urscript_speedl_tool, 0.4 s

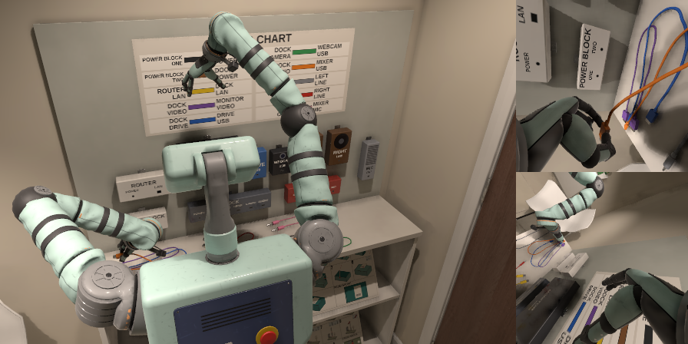R -147 316 1065, 13 85 51, -98 19 -6, 81, tips 13 -10 103, 18 89 104, 3 90 105. L -428 808 915, -56 82 -15, 34 6 -94, 5, tips 14 -27 91, 15 -51 91, 6 -38 52. Base. Camera 921, 0 48 88, 100 -1 0

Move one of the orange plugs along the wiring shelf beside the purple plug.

speedl(in_tool([0.000, 0.000, 0.000, 0.00, 0.00, 0.00]), a=5) # right
rq_move(0) # right
set_thumb([0.000, 0.000, 0.000]) # right
set_index([0.000, 0.000, 0.000]) # right
set_middle([0.000, 0.000, 0.000]) # right
speedl(in_tool([-0.004, 0.016, 0.185, 0.08, 0.03, -0.05]), a=5) # left
rq_move(255) # left
set_thumb([-0.001, -0.003, -0.002]) # left
set_index([0.000, 0.003, -0.001]) # left
set_middle([0.000, 0.000, 0.003]) # left
set_base([0.000, 0.000, 0.000])
